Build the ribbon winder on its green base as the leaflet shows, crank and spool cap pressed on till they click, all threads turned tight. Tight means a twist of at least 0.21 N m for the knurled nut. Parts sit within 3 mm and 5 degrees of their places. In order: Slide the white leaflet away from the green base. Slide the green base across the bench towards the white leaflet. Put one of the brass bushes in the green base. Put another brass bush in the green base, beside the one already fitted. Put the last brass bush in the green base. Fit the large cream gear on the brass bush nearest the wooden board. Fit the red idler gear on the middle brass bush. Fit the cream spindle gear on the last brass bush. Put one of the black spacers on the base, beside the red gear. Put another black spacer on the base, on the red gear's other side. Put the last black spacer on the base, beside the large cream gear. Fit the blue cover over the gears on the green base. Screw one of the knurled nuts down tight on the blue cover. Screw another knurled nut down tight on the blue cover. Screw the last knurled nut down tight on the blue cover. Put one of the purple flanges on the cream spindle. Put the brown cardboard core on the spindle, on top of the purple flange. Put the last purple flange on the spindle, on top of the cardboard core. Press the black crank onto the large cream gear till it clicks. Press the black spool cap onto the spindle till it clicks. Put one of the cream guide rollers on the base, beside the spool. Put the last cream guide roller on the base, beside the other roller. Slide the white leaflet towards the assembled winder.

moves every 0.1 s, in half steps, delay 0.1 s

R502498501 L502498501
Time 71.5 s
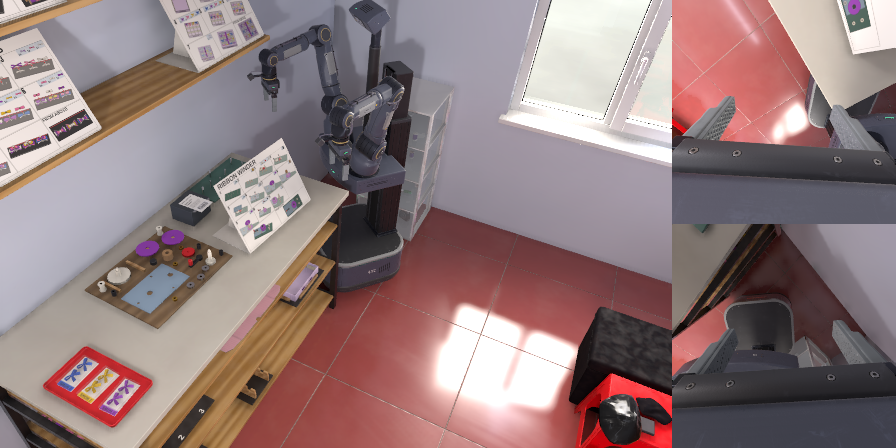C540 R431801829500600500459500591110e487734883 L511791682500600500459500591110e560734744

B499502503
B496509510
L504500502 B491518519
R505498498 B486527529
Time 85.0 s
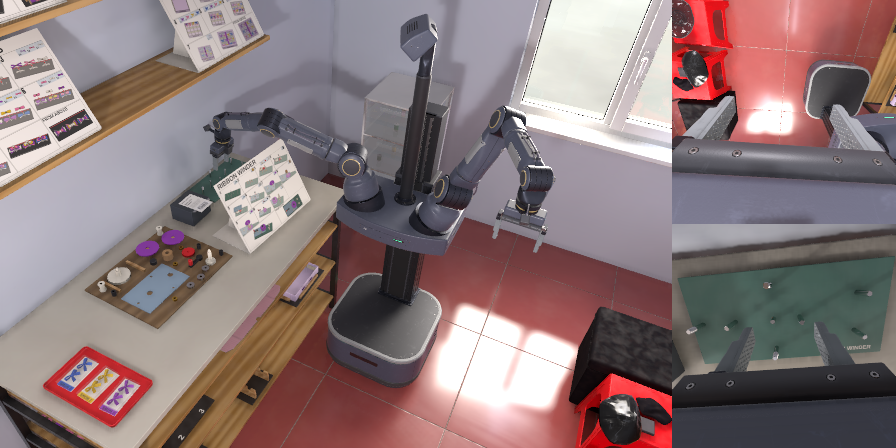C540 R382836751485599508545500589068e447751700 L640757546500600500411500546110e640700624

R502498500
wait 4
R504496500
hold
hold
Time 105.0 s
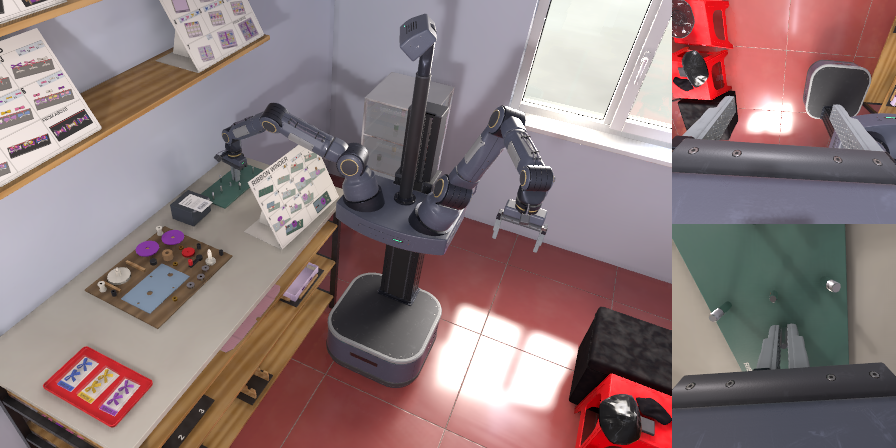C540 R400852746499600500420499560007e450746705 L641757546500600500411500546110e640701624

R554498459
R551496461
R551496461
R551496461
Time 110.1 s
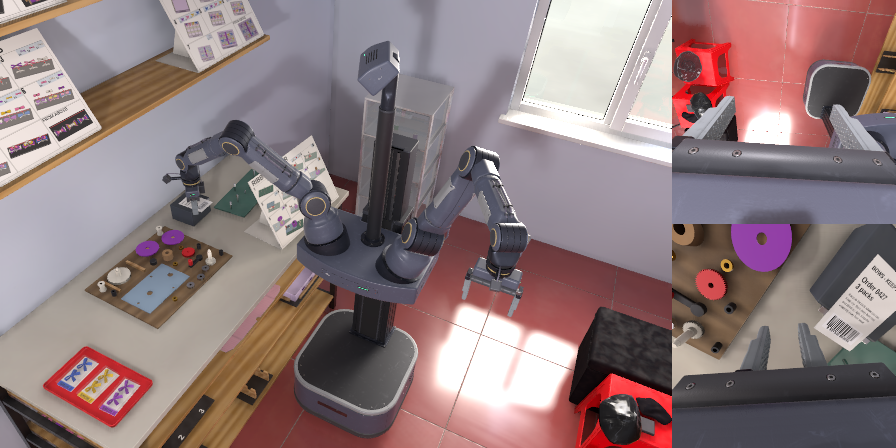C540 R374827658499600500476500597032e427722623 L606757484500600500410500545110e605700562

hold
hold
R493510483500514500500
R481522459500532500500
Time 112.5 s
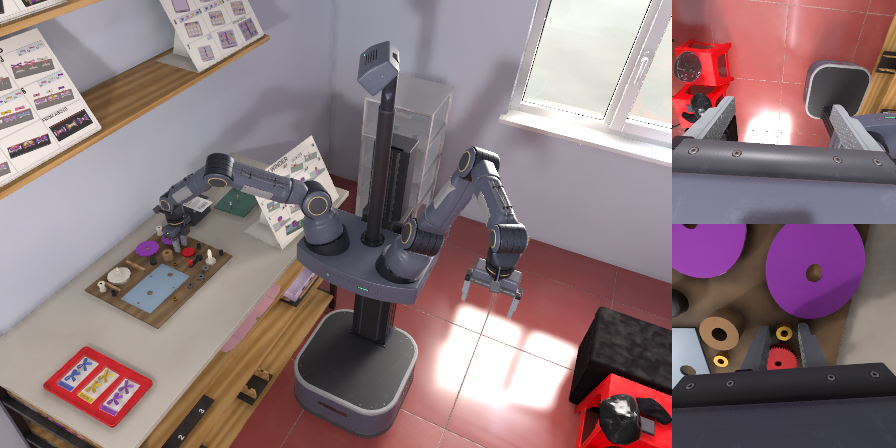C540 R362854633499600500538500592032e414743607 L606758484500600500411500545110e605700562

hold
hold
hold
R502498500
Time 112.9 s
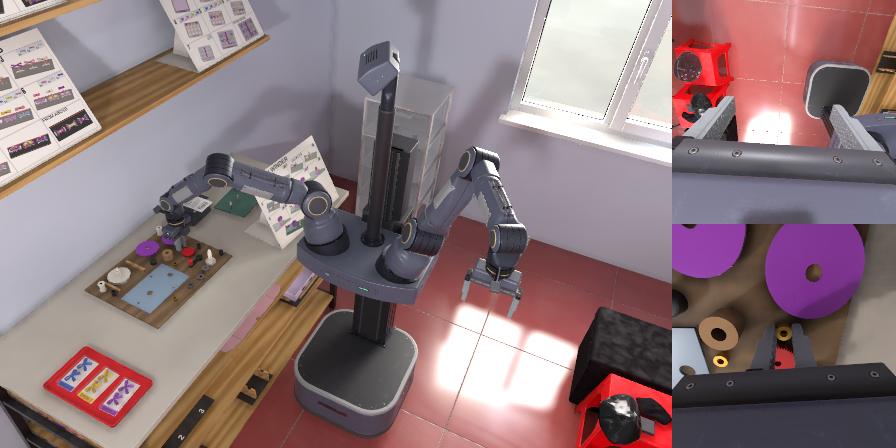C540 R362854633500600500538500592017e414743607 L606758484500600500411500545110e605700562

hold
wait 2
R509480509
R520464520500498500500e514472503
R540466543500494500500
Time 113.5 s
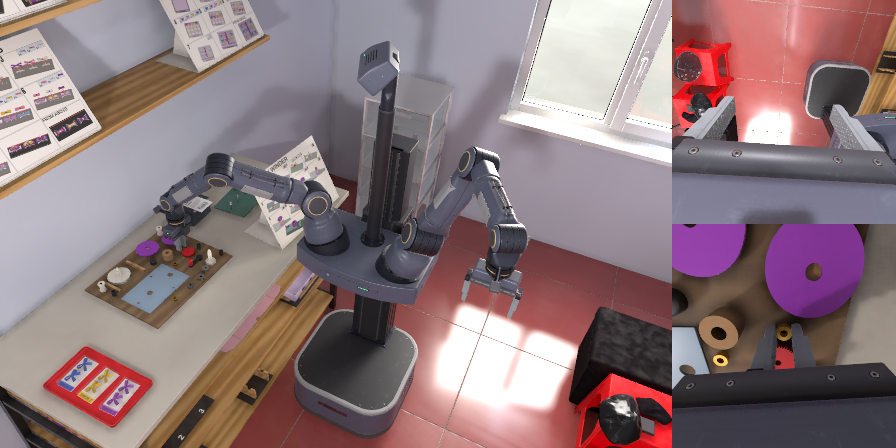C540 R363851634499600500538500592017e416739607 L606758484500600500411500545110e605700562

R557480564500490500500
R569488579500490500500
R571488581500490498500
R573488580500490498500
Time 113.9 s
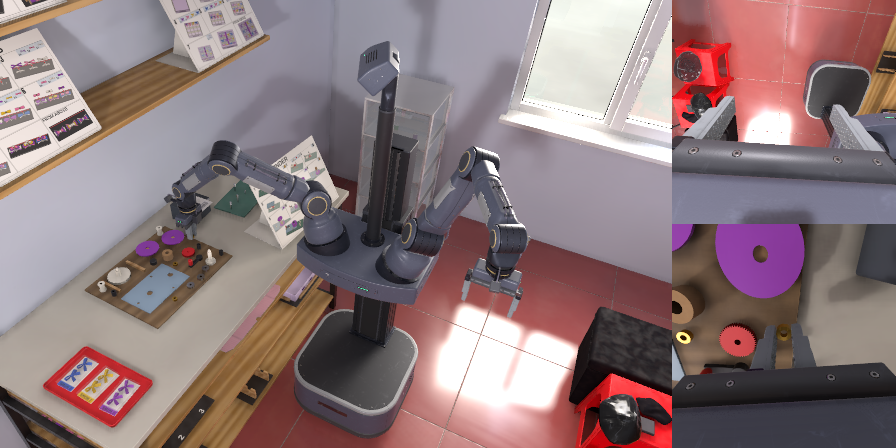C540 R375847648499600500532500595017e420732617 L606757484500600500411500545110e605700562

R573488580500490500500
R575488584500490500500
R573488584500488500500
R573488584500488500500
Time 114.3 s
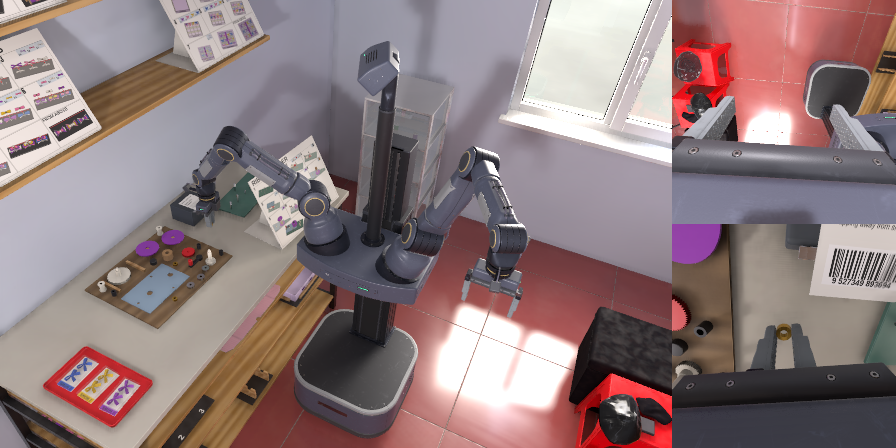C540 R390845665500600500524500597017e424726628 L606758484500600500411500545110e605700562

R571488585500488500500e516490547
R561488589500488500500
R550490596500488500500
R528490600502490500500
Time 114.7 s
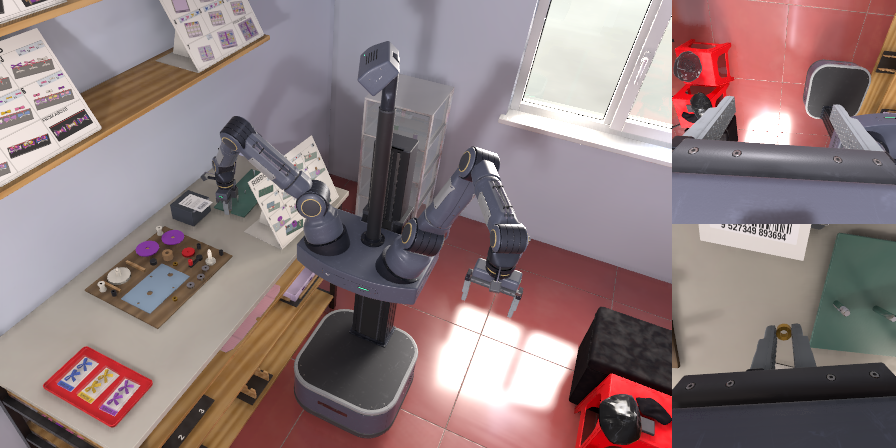C540 R405842686499600499514501599017e427725639 L606758484500600500411500545110e605700562

R512490603502492500500
R501490590500494500500
R498494574500494500500
R498500552500494500500
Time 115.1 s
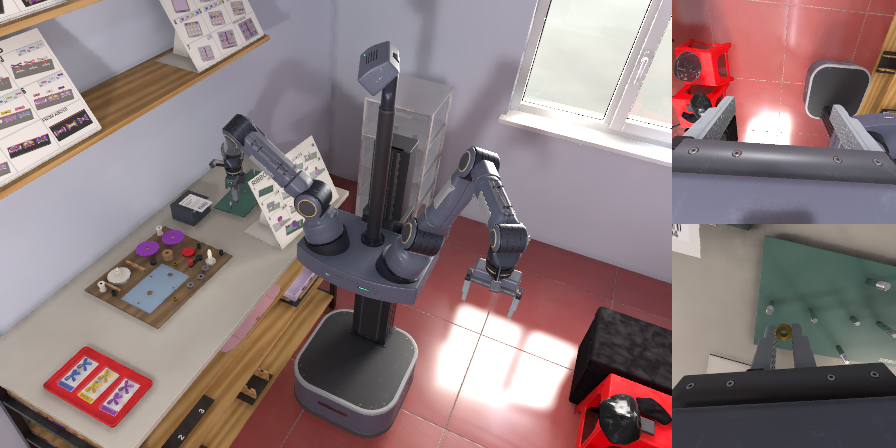C540 R406841705500600500509500600017e425731649 L606757484500600500411500545110e605700562

R499506532
R499506514
hold
hold
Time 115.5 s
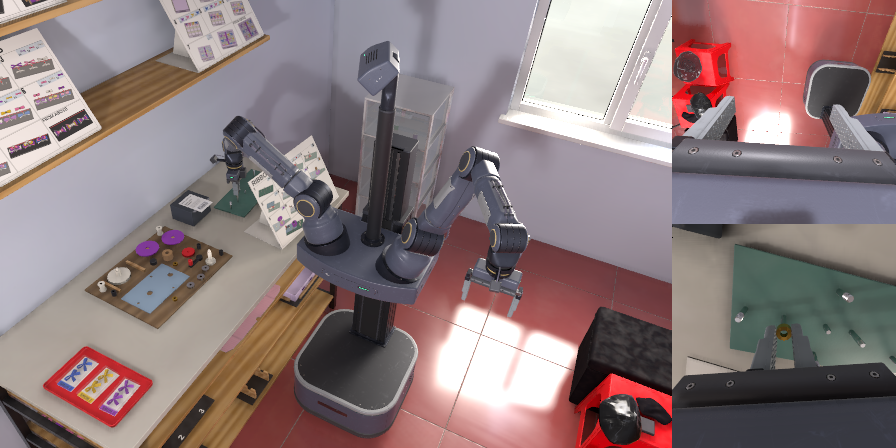C540 R406842709500600500508500600017e425734652 L606757484500600500411500545110e605700562

hold
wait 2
R500498498
hold
hold
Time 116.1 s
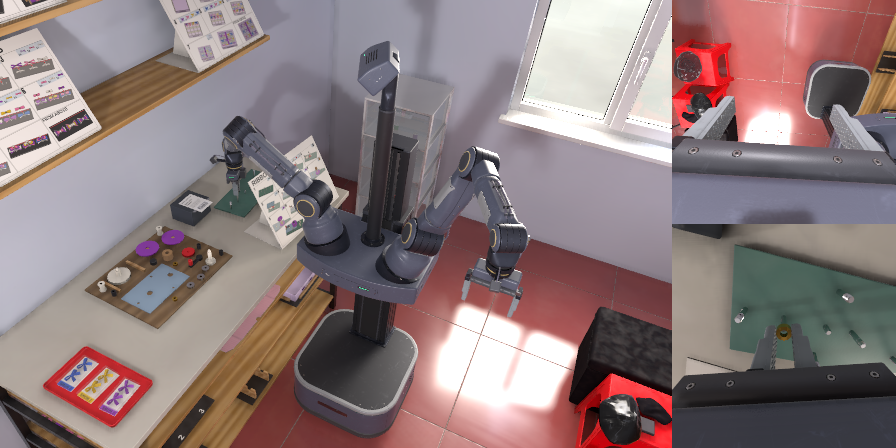C540 R405842709500600500508500600017e425734651 L606757484500600500411500545110e605700562

hold
R502500500
R504504500
R504508498
R502508500
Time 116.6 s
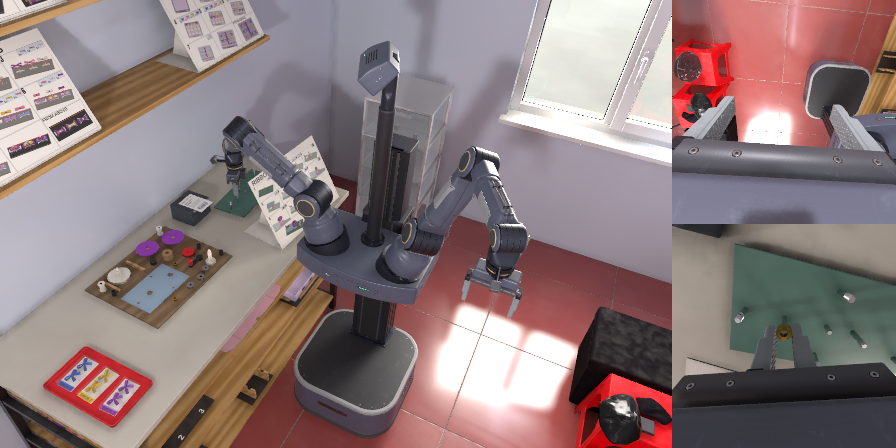C540 R406843709500600500508500600017e424734652 L606757484500600500411500545110e605700562

R502510500
R502510500
R502508500
hold
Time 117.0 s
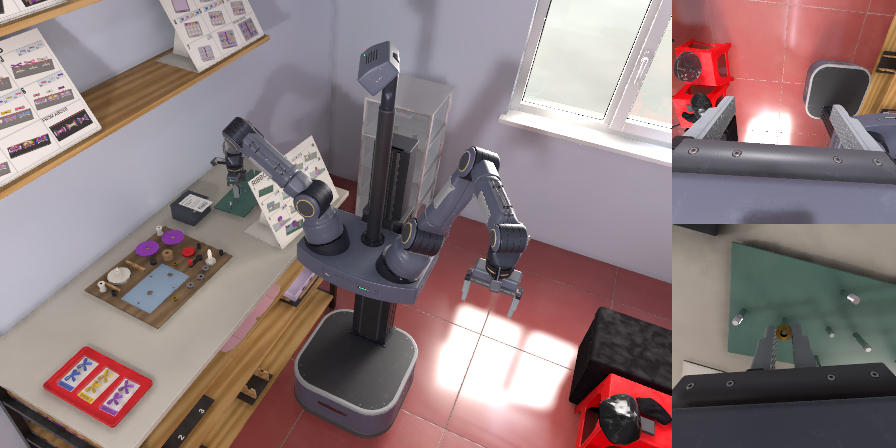C540 R406845709500600500508500600017e424736652 L606757484500600500411500545110e605700562

R500500500
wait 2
R502514500
R502530500
R500538500
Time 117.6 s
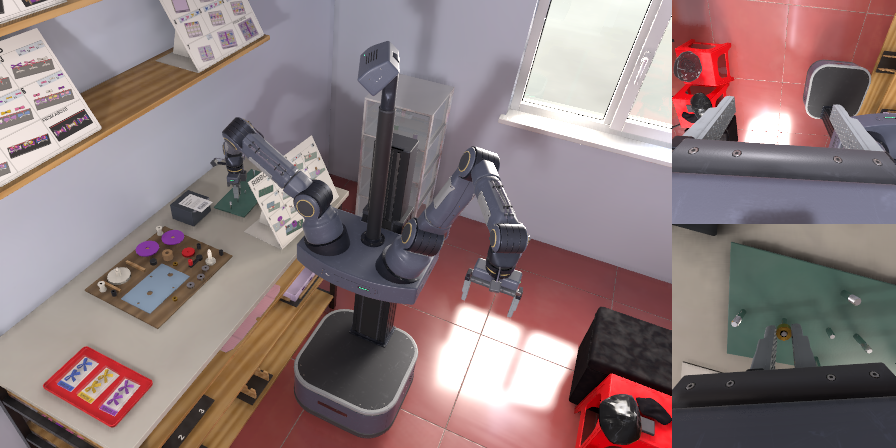C540 R406847709500600500508500600017e423738653 L606757484500600500411500545110e605700562

R500532500500500500510
R502518500500500500509
R502506500
hold
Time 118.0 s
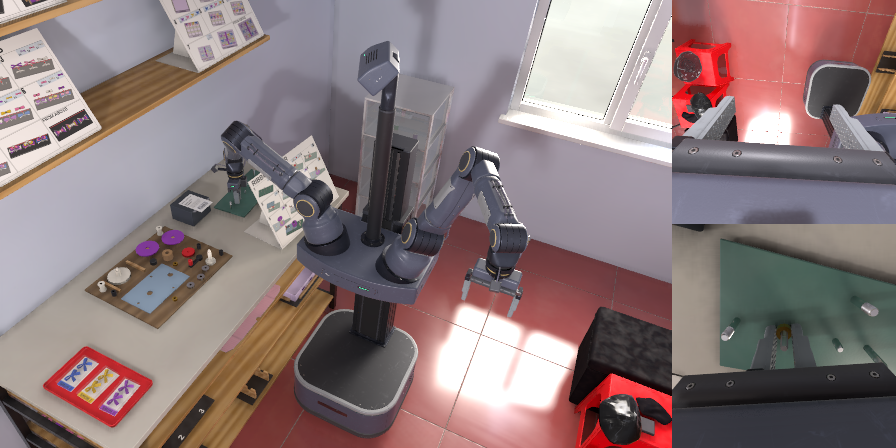C540 R406853709500600499508501600017e422741655 L606757484500600500411500545110e605700562

hold
hold
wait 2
R500476500
R500450498
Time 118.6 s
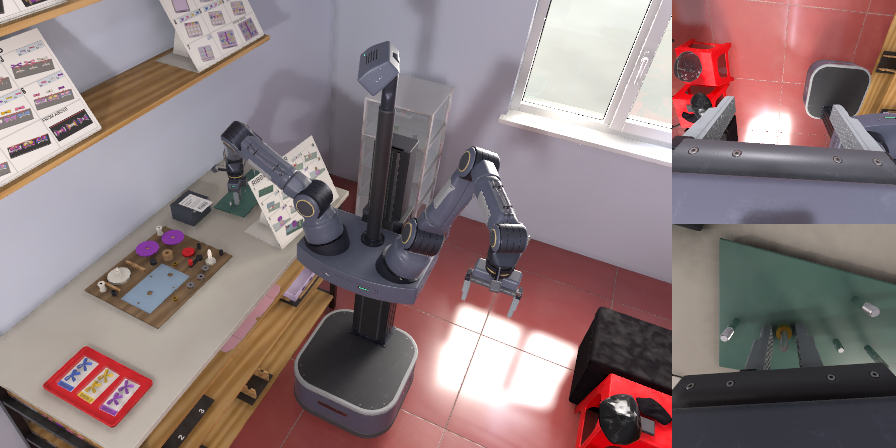C540 R406851709500600500508500600026e422740654 L606757484500600500411500545110e605700562

R497428482
R493424460500500500506
R484446429500502500500
R478480403500504500500e507460437
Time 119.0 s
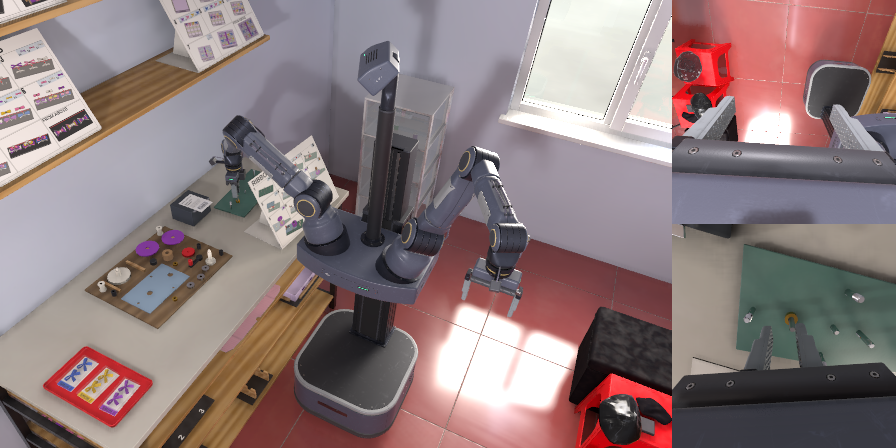C540 R404838701500600500508500600031e427728646 L606757484500600500411500545110e605700562

R475498394500506500500e503470436
R475502392
R475502394500504500500
R475502394500506500500
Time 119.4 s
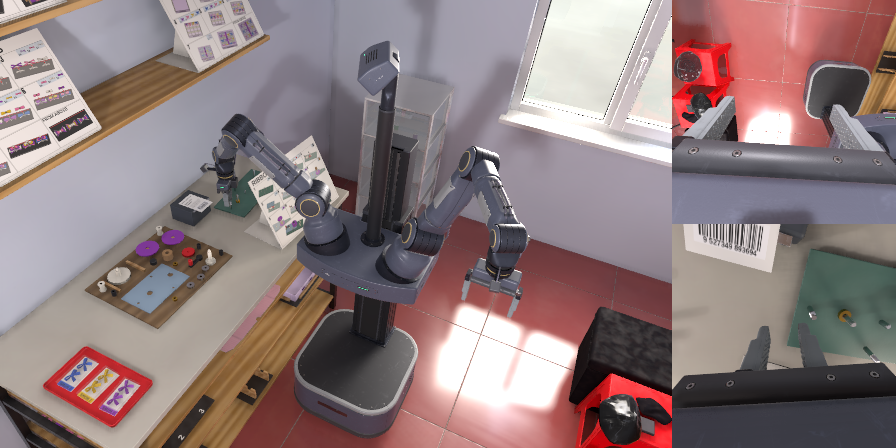C540 R398838678500600500512500599032e428722633 L606758484500600500411500545110e605700562

R475502394
R475502394500504500500
R473502392498504500500
R473500392498506500500
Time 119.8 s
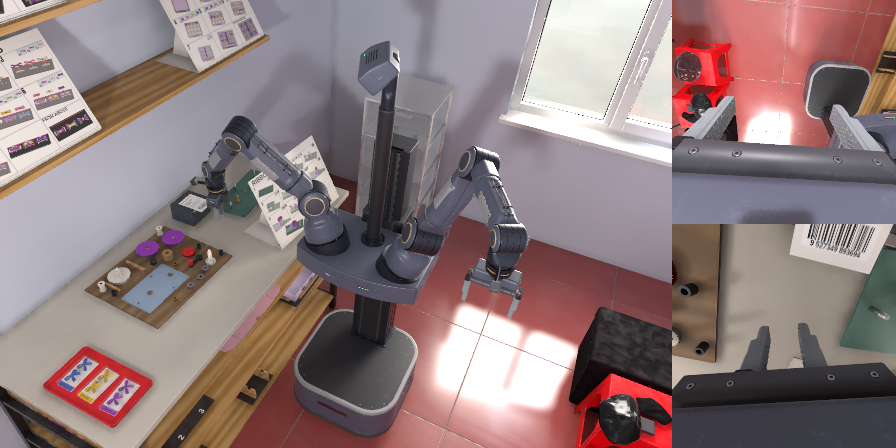C540 R394838658500600501515500599032e430719622 L606758484500600500411500545110e605700562

R476502396
R475502392500504500500
R475502394500504500500
R475500394500504500500
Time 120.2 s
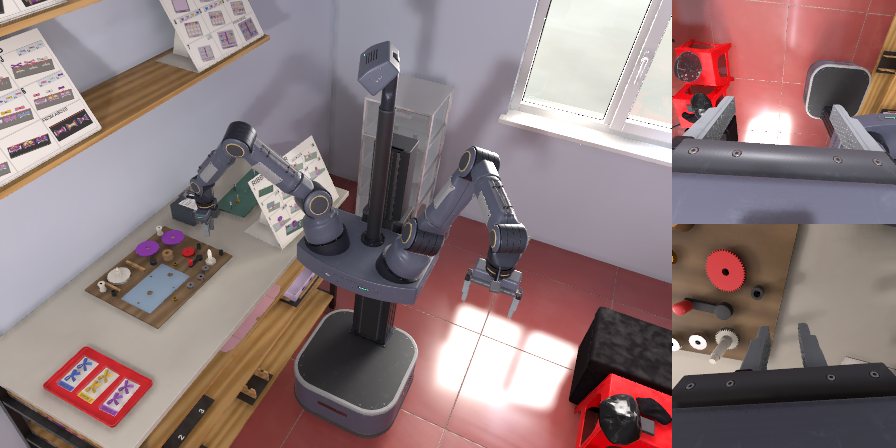C540 R388839635500600500518500598032e431719611 L606758484500600500411500545110e605700562

R475500394500504500500e505512435
R475500394498506500500e505516435
R475502392498506500500
R476502396
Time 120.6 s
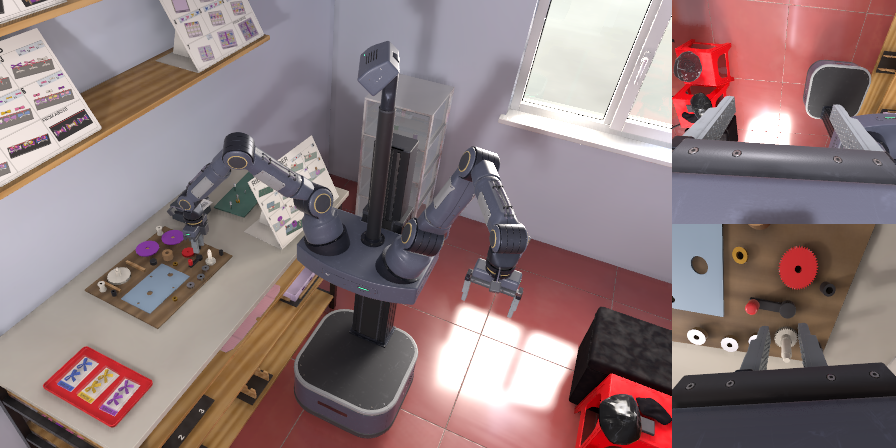C540 R382839609500600500523500597032e432722597 L606758484500600500411500545110e605700562

R475502394500504500500
R476500396
R476500396498504500500
R478502399498504500500
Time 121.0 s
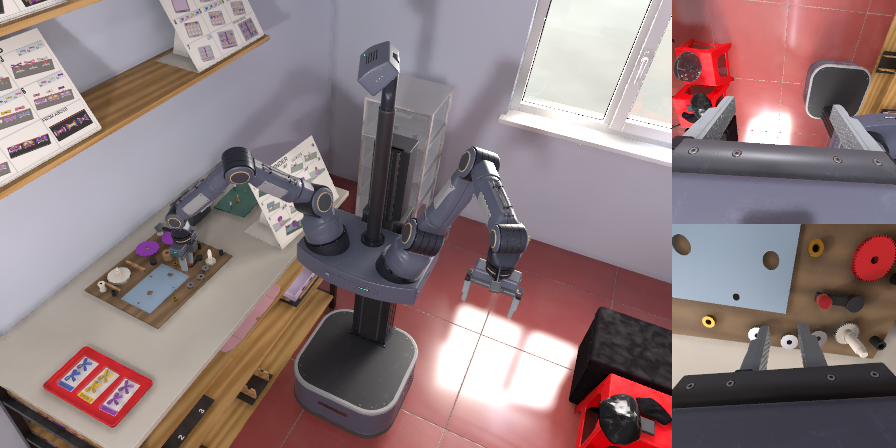C540 R377840589500600501525499597032e433727585 L606758484500600500411500545110e605700562

R479502409500504500500
R482500423500504502500
R485500443
R493500464498502500500
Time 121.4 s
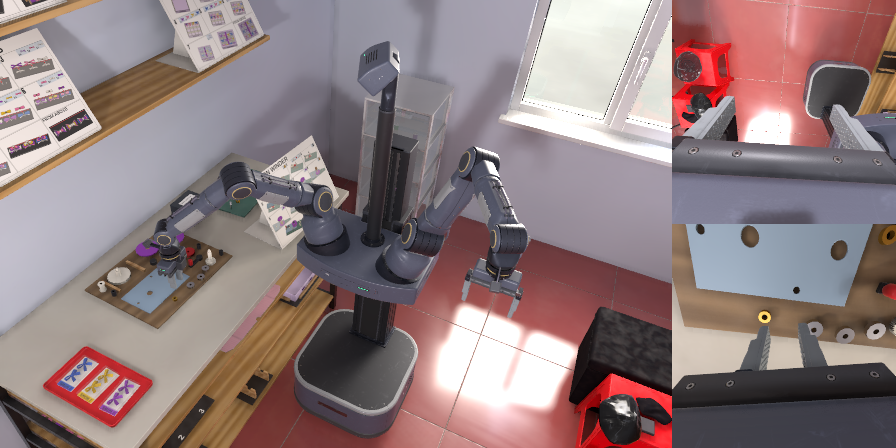C540 R372840571500600501528499596032e434733577 L606758484500600500411500545110e605700562

R497498482
hold
hold
hold
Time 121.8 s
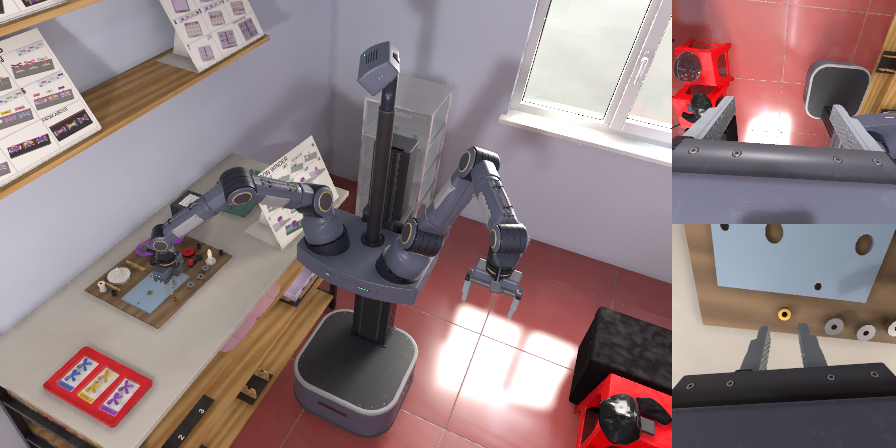C540 R372840567500600500528500596032e434734576 L606758484500600500411500545110e605700562

hold
hold
R500500504
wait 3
R500514502
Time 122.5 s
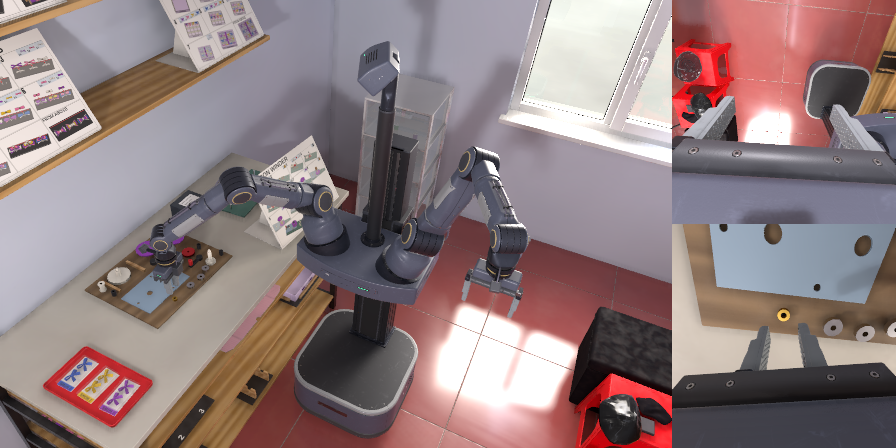C540 R372841568500600500528500596032e433734576 L606758484500600500411500545110e605700562

R500530502
R500542502
R500546502e489532487
R500542502
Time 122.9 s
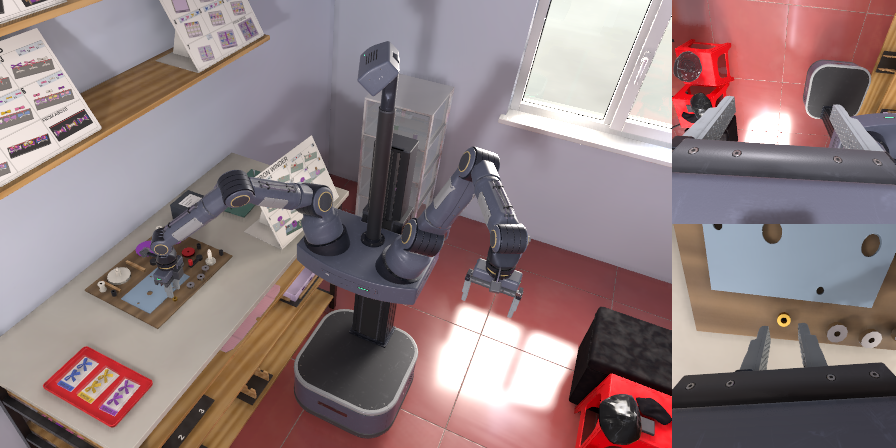C540 R371847568500600500528500596032e431740575 L606758484500600500411500545110e605700562

R500534502
R500518502
hold
hold
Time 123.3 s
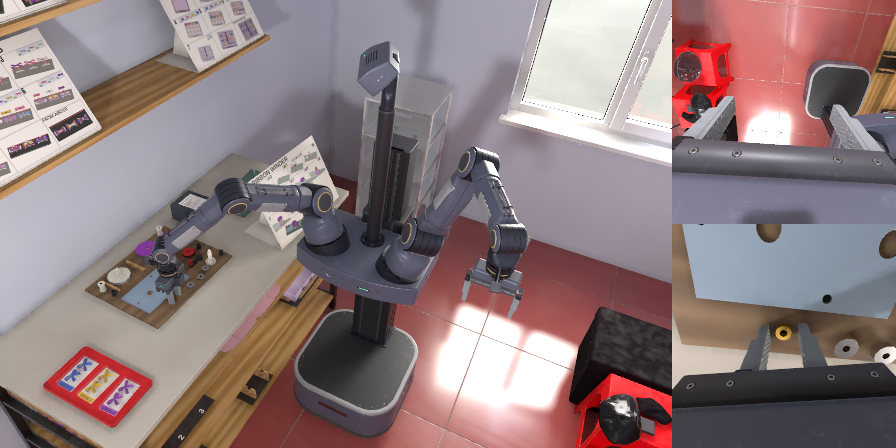C540 R371854568500600500528500596032e430743574 L606758484500600500411500545110e605700562

R502496500500500500477
hold
hold
hold
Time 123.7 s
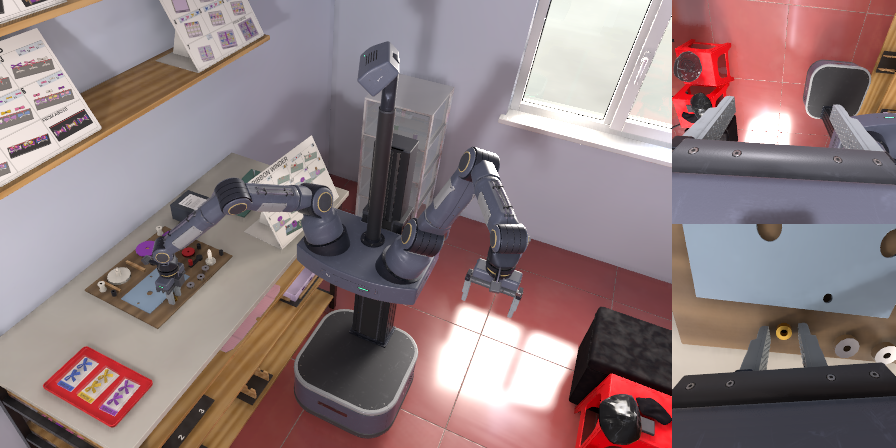C540 R371853568500600500528500596032e430743574 L606758484500600500411500545110e605700562

hold
R500500502
hold
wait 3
R502474502
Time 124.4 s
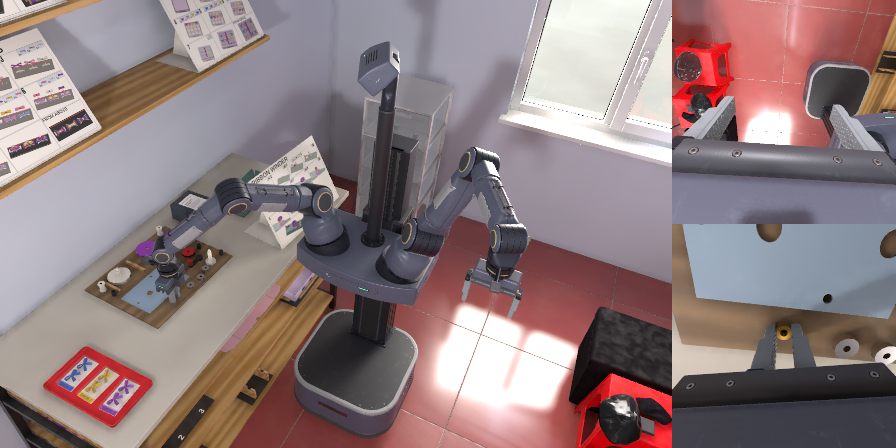C540 R371853568500600500528500596016e430743574 L606758484500600500411500545110e605700562

R503452510
R511442539
R520452575
R526470598500502500500
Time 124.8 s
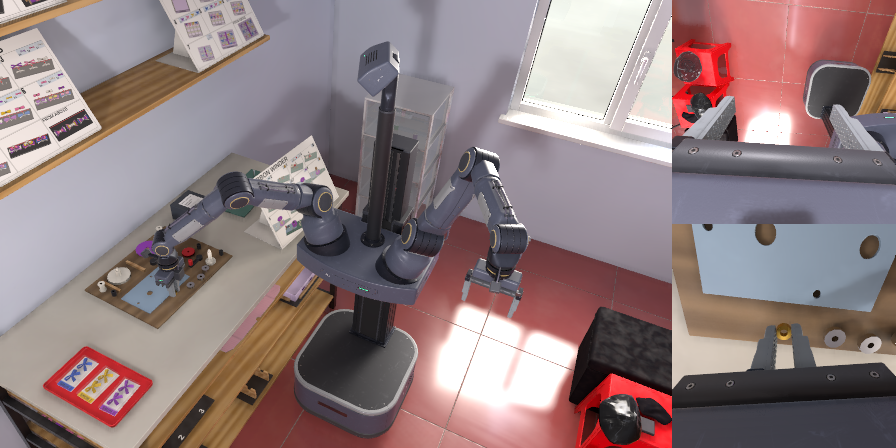C540 R373845573500600500528500596016e432733579 L606758484500600500411500545110e605700562

R527488608
R529496610500502500500
R529496610500502500500
R531496612
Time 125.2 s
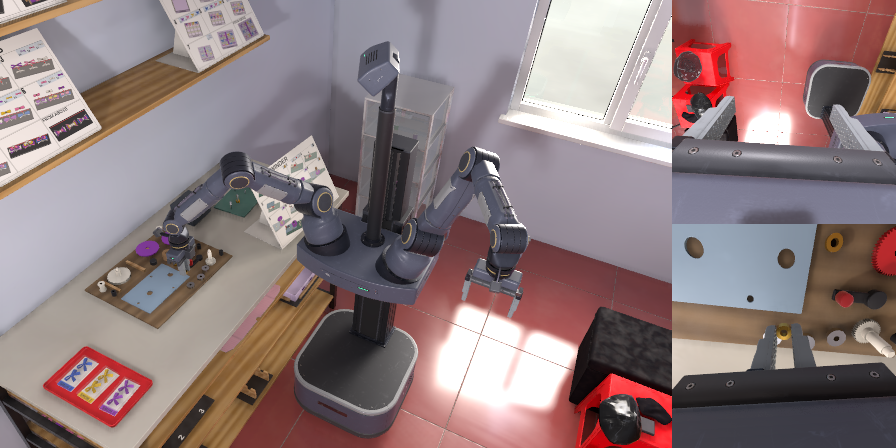C540 R378842595500600500530500595016e432725591 L606758484500600500411500545110e605700562

R529496608500502500500e494480549
R529496612e494484551
R529496610502502500500e494486555
R531496612502504500500e495488561
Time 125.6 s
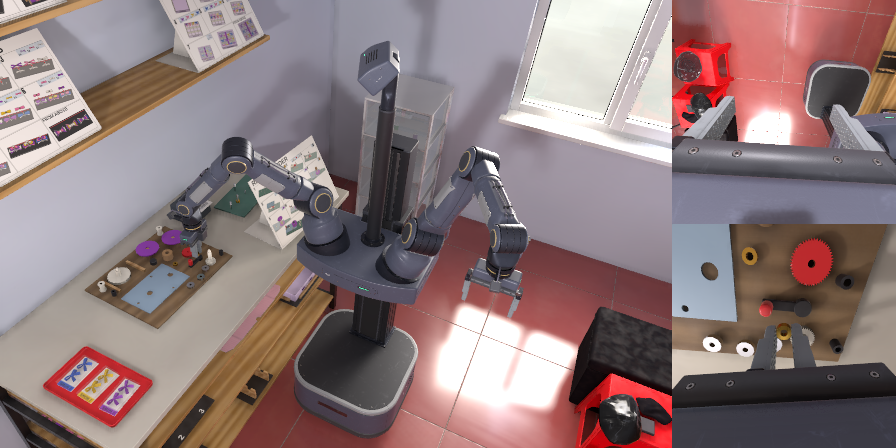C540 R384841618499600500531501595016e431721603 L606758484500600500411500545110e605700562

R529494610e495492559
R529496612500502500500
R531496610
R531496610500502500500
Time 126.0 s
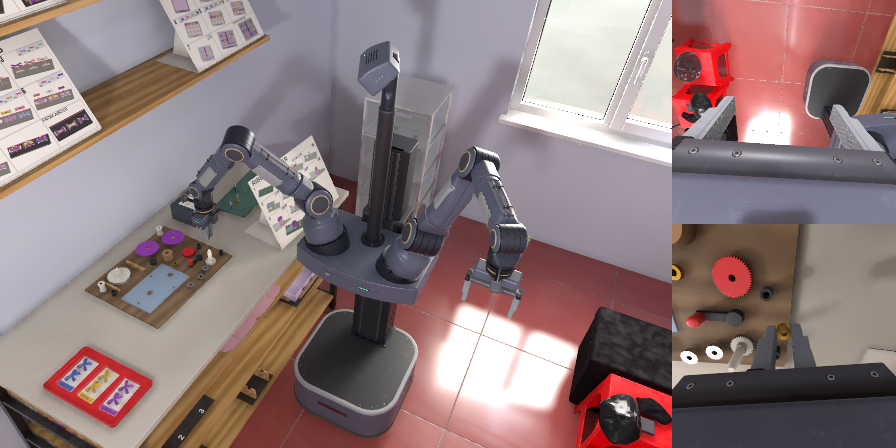C540 R391841642499600500533500594016e430720616 L606758484500600500411500545110e605700562

R529496610
R529496612500502500500
R529494610500504500500
R531496612
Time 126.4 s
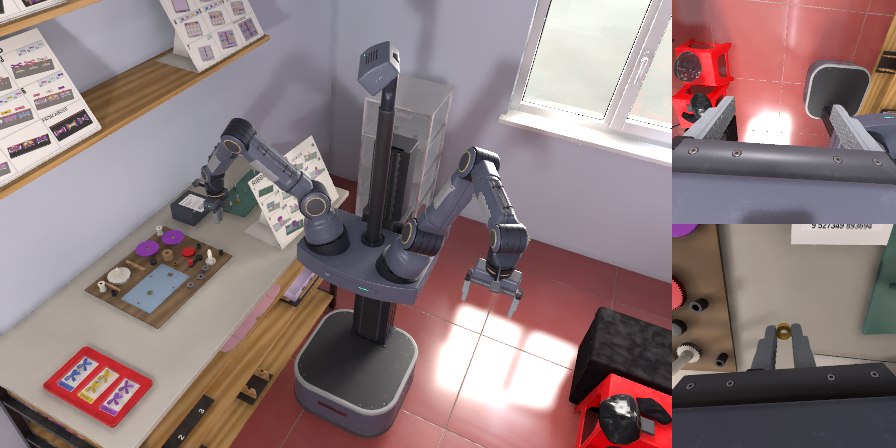C540 R397840668500600500535501594016e428721628 L606758484500600500411500545110e605700562

R529496612502502500500
R529496608
R531496610500502500500
R531496608e486534555
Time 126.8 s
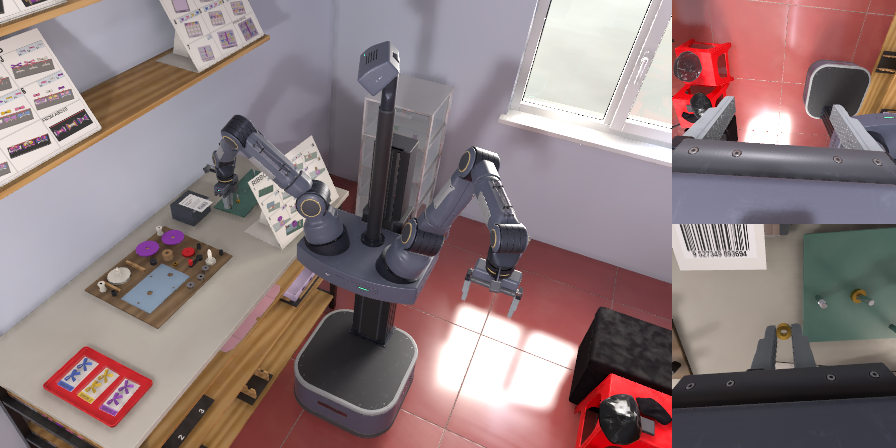C540 R403839691500600500536500593016e426726640 L606757484500600500411500545110e605700562

R531496612500502500500
R529496608502502500500
R528498604
R525512590500502500500
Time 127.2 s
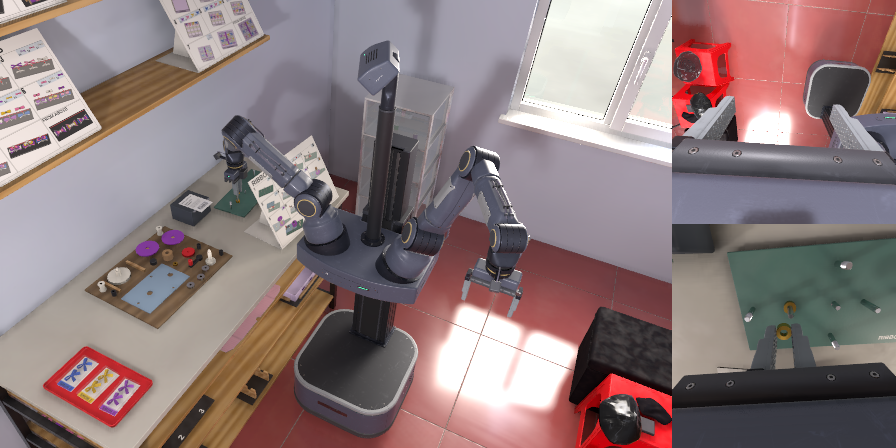C540 R409839714500600500537500593016e425734653 L606757484500600500411500545110e605700562

R518528569500502502500
R509534537
R505532516
R502520502
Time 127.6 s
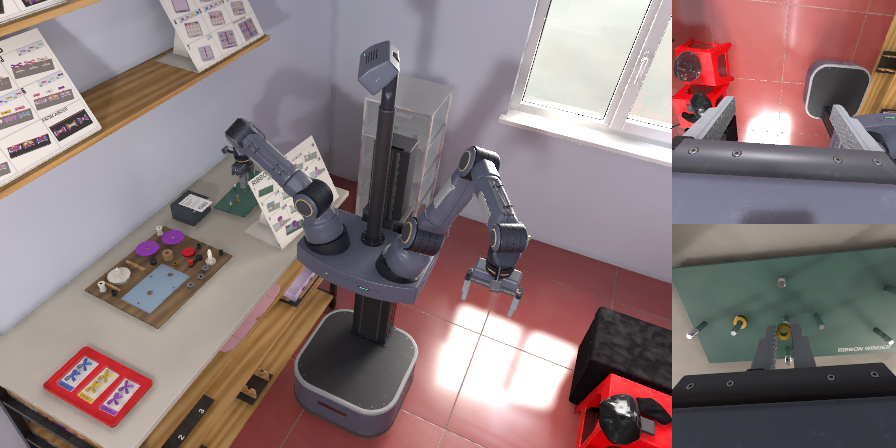C540 R412844724500600500538500593016e424742661 L606757484500600500411500545110e605700562

hold
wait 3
R500498500
R500500500
R502504500
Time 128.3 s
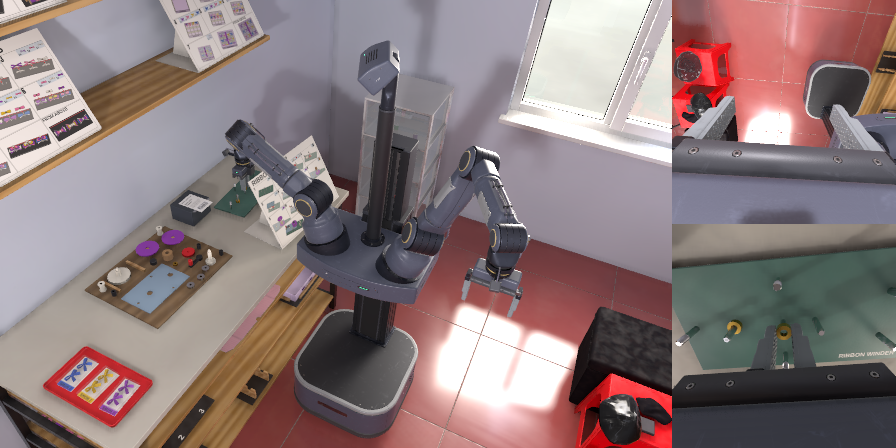C540 R412846724499600500538500593016e424743661 L606757484500600500411500545110e605700562

R502508500
R502508500
R502510500
R502510500
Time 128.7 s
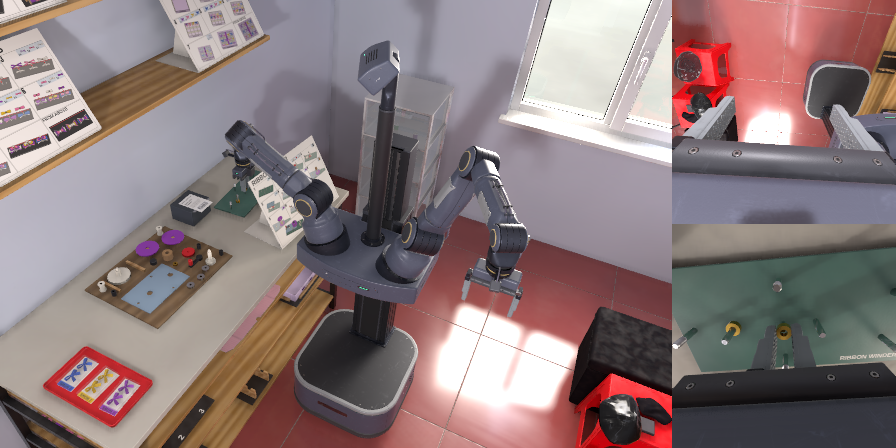C540 R412848724500600500538500593016e424744662 L606757484500600500411500545110e605700562

R500508500
hold
R502500500
hold
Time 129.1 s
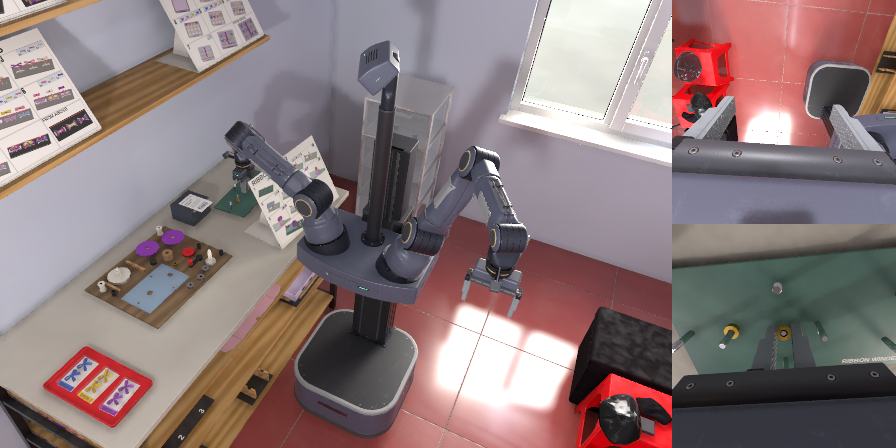C540 R412850724499600500538500593016e424745662 L606757484500600500411500545110e605700562

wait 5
R502512498
R502522498500500498510
R502518500
R502506500500500500500
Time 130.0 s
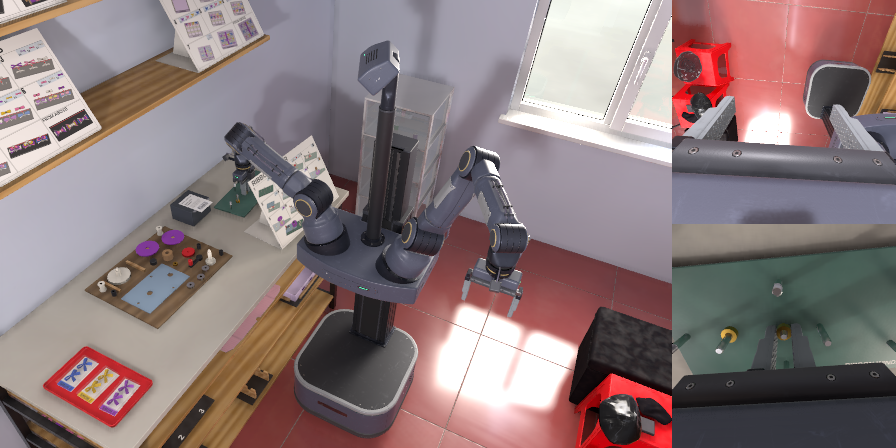C540 R412853724500600500538500593020e423747662 L606757484500600500411500545110e605700562

hold
hold
hold
R500476500
R500452498
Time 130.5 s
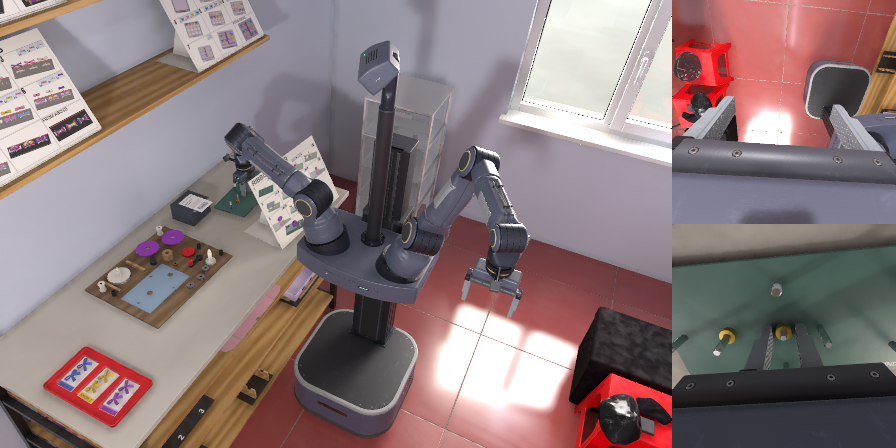C540 R412853724500600500538500593026e423746662 L606757484500600500411500545110e605700562

R497436486
R494436470500498500506
R486456453500484500500
R481482437500466500500
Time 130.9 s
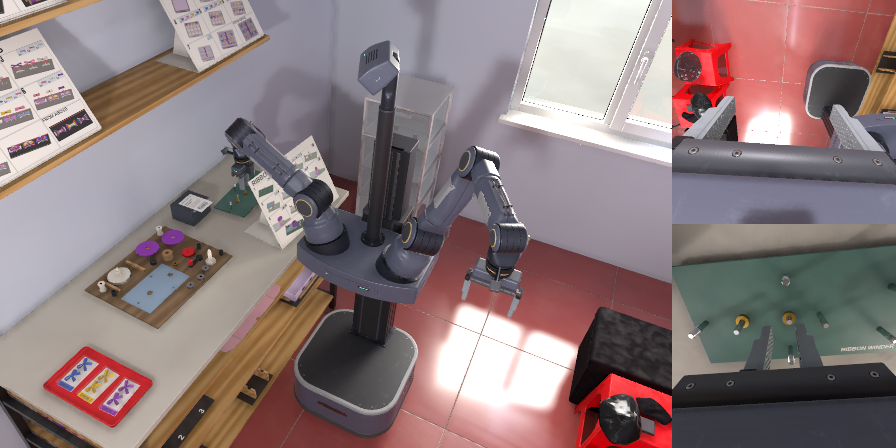C540 R411840720500600501536500593026e425736656 L606757484500600500411500545110e605700562

R474496422500458500500
R468500404498456500500e502468446
R468502398500456498500e502470446
R468502396500456498500e506468449
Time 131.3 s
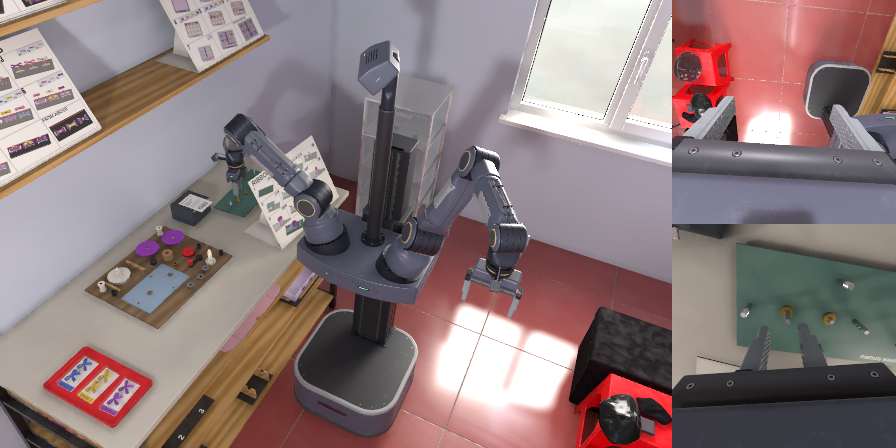C540 R404840700500600500503500600032e426729645 L606758484500600500410500545110e605700562

R466500396500458500500e508470453
R464502401500460500500
R462502399500460500500
R460502403498462500500
